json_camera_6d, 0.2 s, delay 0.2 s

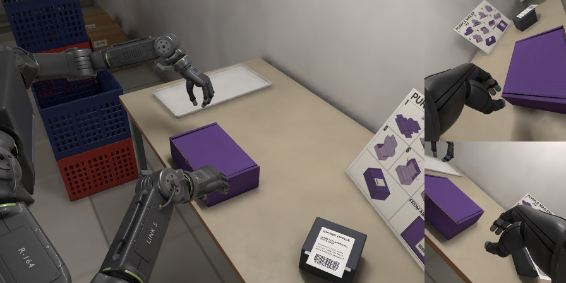R -8 115 915, 18 55 82, 69 -66 29, 22, tips 13 23 104, 18 57 105, 4 59 105, -10 59 102, -23 61 92. L -40 -120 1234, 7 87 49, -92 -13 37, 16, tips 12 -25 104, 17 -53 105, 3 -54 105, -10 -54 102, -23 -55 92. Base. Camera 802, -3 -80 -60
{"right": {"position": [-0.008, 0.115, 0.915], "rotation": [-0.696, -0.516, 0.500, 0.694, -0.660, 0.286], "gripper": 0.022, "thumb": [0.013, 0.023, 0.104], "index": [0.018, 0.057, 0.105], "middle": [0.004, 0.059, 0.105], "ring": [-0.010, 0.059, 0.102], "little": [-0.023, 0.061, 0.092]}, "left": {"position": [-0.040, -0.120, 1.234], "rotation": [-0.383, 0.477, -0.791, -0.921, -0.135, 0.365], "gripper": 0.016, "thumb": [0.012, -0.025, 0.104], "index": [0.017, -0.053, 0.105], "middle": [0.003, -0.054, 0.105], "ring": [-0.010, -0.054, 0.102], "little": [-0.023, -0.055, 0.092]}, "base": [0.000, 0.000, 0.000]}

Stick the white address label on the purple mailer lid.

{"right": {"position": [0.008, 0.175, 0.821], "rotation": [-0.623, -0.506, 0.597, 0.680, -0.728, 0.093], "gripper": 0.024, "thumb": [0.012, 0.021, 0.104], "index": [0.018, 0.058, 0.105], "middle": [0.004, 0.058, 0.105], "ring": [-0.010, 0.058, 0.102], "little": [-0.023, 0.060, 0.092]}, "left": {"position": [-0.040, -0.120, 1.234], "rotation": [-0.383, 0.478, -0.791, -0.921, -0.134, 0.365], "gripper": 0.016, "thumb": [0.012, -0.025, 0.105], "index": [0.017, -0.053, 0.105], "middle": [0.003, -0.054, 0.106], "ring": [-0.010, -0.054, 0.102], "little": [-0.023, -0.055, 0.092]}, "base": [0.000, 0.000, 0.000]}
